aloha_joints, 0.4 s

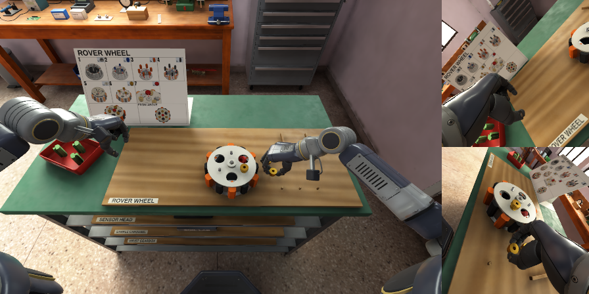R joints 64 57 -91 92 81 -62 -42, 465 -177 47, -1 1 -100, 43 90 1, 18, tips 15 29 124, 24 62 125, 6 63 125, -10 43 55, -22 42 50. L joints 79 82 -90 109 72 -57 18, 475 295 173, 0 0 -100, -96 26 0, 23, tips 15 -20 125, 15 -73 126, 6 -44 74, -10 -40 66, -21 -39 60. Torso joints 605. Base. Head 0 52. Camera 109 1 639, 61 0 -79, 0 -100 0
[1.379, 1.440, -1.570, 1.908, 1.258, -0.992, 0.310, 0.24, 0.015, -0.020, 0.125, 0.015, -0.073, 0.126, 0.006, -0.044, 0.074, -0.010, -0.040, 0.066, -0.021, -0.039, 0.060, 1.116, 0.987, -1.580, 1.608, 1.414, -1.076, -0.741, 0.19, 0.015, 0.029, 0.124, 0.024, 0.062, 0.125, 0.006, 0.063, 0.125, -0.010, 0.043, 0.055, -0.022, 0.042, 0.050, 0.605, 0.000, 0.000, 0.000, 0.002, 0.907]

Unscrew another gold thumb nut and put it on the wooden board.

[1.380, 1.440, -1.570, 1.908, 1.258, -0.992, 0.310, 0.24, 0.015, -0.020, 0.125, 0.014, -0.073, 0.126, 0.006, -0.043, 0.074, -0.010, -0.040, 0.066, -0.021, -0.039, 0.060, 1.118, 0.959, -1.600, 1.580, 1.400, -1.053, -0.773, 0.20, 0.015, 0.028, 0.124, 0.024, 0.064, 0.125, 0.006, 0.064, 0.125, -0.010, 0.043, 0.056, -0.021, 0.041, 0.051, 0.605, 0.000, 0.000, 0.000, 0.003, 0.907]
